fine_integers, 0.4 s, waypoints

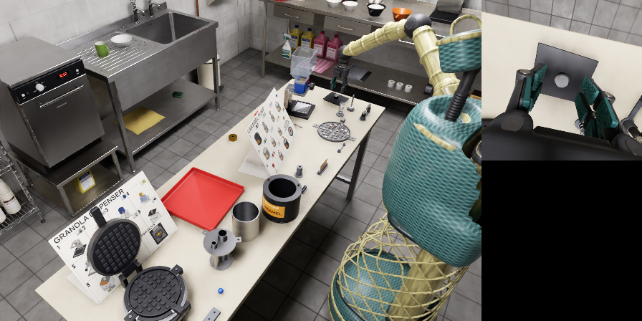R 859 -523 903, 0 1 -100, -99 -13 0, 60. Base. Camera -278 1268 2077, 57 -49 -66, -66 -75 -1
85943,-52284,90279,-23609,20649,88,6001,0,0,0

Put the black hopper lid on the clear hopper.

85608,-51519,85441,-23616,20641,85,6000,-2,1,-2
